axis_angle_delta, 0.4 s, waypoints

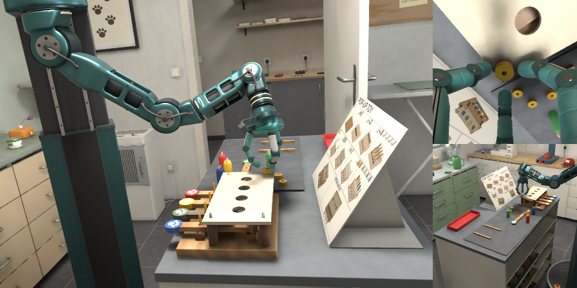R 310 486 128, 0 0 -100, -100 7 0, 37, tips 0 -27 152, 23 13 152, -23 13 152. Base. Camera 1151 66 466, -91 30 -28, 34 94 -10

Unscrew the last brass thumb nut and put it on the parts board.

position: -0.1 0.0 -1.7; rotation: 0.98 -0.21 -0.08 0.1; gripper: 2.6; thumb: 0.0 0.5 0.0; index: -0.3 -0.3 0.0; middle: 0.4 -0.2 0.0
base: 0.0 0.0 0.0
